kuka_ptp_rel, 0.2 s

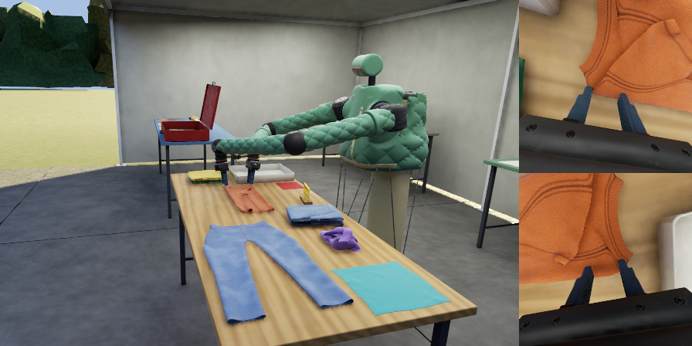R joints 64 45 -79 112 -116 81 66, 719 -144 41, 14 9 -99, 0 -100 -9, 40. L joints 78 4 -93 63 85 -89 -121, 866 -145 42, -14 9 -99, 0 100 9, 41. Torso joints 677. Base. Camera 1311 1873 644, -30 -92 -25, -95 30 3

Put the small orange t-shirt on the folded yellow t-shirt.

R: PTP_REL {A1 0.01, A2 -0.15, A3 -0.01, A4 0.01, A5 -0.03, A6 0.07, A7 0.14}
L: PTP_REL {A1 -0.02, A2 0.19, A3 0.02, A4 0.22, A5 -0.03, A6 -0.01, A7 0.03}
